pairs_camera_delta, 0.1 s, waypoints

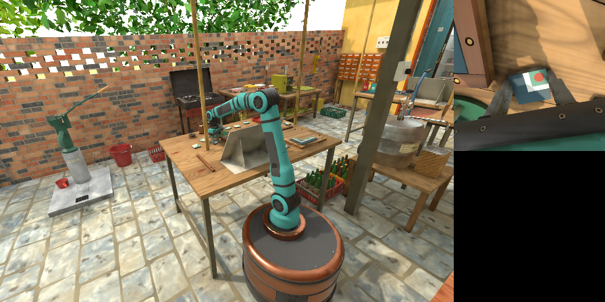R -91 -76 1668, 5 89 46, -52 41 -75, 57. Base. Camera 697, -5 -89 -45

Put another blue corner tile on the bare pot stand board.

position x=-1 y=-18 z=-9 rotation rx=-0.3 ry=+0.8 rz=-0.3 grip=-9
